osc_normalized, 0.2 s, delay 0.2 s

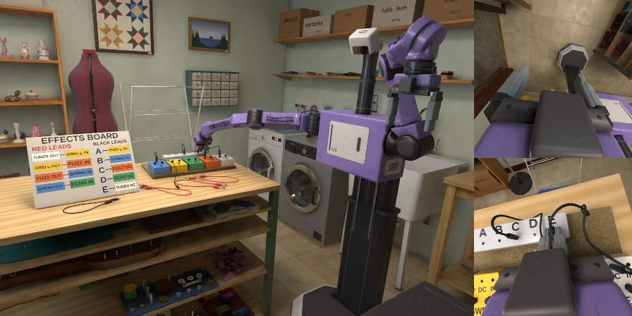R 403 -875 952, -2 -67 -74, -100 3 -1, 11. L 383 395 1303, 0 0 -100, 0 -100 0, 94. Base. Camera 1180 857 1413, -50 -82 -26, -86 51 3

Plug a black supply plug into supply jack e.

[-0.002, -0.006, -0.035, -0.004, -0.001, 0.036, 0.88, 0.000, 0.000, 0.000, 0.000, 0.000, 0.000, -1.00, 0.000, 0.000, 0.000]
